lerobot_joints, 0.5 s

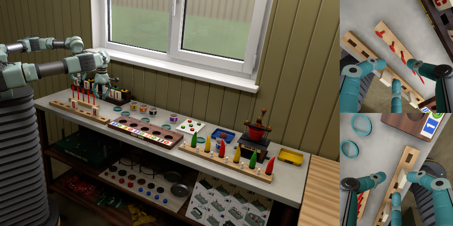R joints 98 16 -106 70 -107 95 13, 596 -87 155, 1 0 -100, -98 -19 -1, 43, tips 0 -30 147, 25 15 146, -25 15 147. L joints 90 32 -84 82 -130 117 19, 574 196 181, 0 0 -100, 99 15 0, 43, tips 0 30 146, 25 -14 146, -25 -15 146. Torso joints 388. Base. Camera -163 -1532 809, 61 67 -42, 76 -65 7
{"right_j1.pos": 98.5, "right_j2.pos": 15.9, "right_j3.pos": -106.0, "right_j4.pos": 70.5, "right_j5.pos": -106.6, "right_j6.pos": 95.0, "right_j7.pos": 12.9, "right_grip.pos": 30, "right_thumb_x.pos": 0.0, "right_thumb_y.pos": -29.5, "right_thumb_z.pos": 146.6, "right_index_x.pos": 25.1, "right_index_y.pos": 14.6, "right_index_z.pos": 146.5, "right_middle_x.pos": -25.3, "right_middle_y.pos": 14.8, "right_middle_z.pos": 146.7, "left_j1.pos": 89.9, "left_j2.pos": 32.5, "left_j3.pos": -84.4, "left_j4.pos": 82.3, "left_j5.pos": -130.3, "left_j6.pos": 116.8, "left_j7.pos": 19.2, "left_grip.pos": 30, "left_thumb_x.pos": 0.0, "left_thumb_y.pos": 29.8, "left_thumb_z.pos": 146.4, "left_index_x.pos": 25.4, "left_index_y.pos": -14.4, "left_index_z.pos": 146.3, "left_middle_x.pos": -25.1, "left_middle_y.pos": -14.6, "left_middle_z.pos": 146.2, "t1.pos": 388.3, "forward.pos": 0.0, "left.pos": 0.0, "turn_left.pos": 0.0}

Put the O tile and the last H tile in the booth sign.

{"right_j1.pos": 94.5, "right_j2.pos": 17.6, "right_j3.pos": -106.8, "right_j4.pos": 83.2, "right_j5.pos": -110.4, "right_j6.pos": 89.6, "right_j7.pos": 17.9, "right_grip.pos": 30, "right_thumb_x.pos": 0.0, "right_thumb_y.pos": -29.4, "right_thumb_z.pos": 146.6, "right_index_x.pos": 24.5, "right_index_y.pos": 14.4, "right_index_z.pos": 146.5, "right_middle_x.pos": -25.6, "right_middle_y.pos": 14.9, "right_middle_z.pos": 146.8, "left_j1.pos": 80.4, "left_j2.pos": 28.3, "left_j3.pos": -81.4, "left_j4.pos": 100.8, "left_j5.pos": -137.6, "left_j6.pos": 117.3, "left_j7.pos": 50.8, "left_grip.pos": 30, "left_thumb_x.pos": 0.0, "left_thumb_y.pos": 29.6, "left_thumb_z.pos": 146.3, "left_index_x.pos": 25.5, "left_index_y.pos": -14.4, "left_index_z.pos": 146.3, "left_middle_x.pos": -25.2, "left_middle_y.pos": -14.5, "left_middle_z.pos": 146.2, "t1.pos": 388.2, "forward.pos": 0.1, "left.pos": 0.0, "turn_left.pos": 0.0}
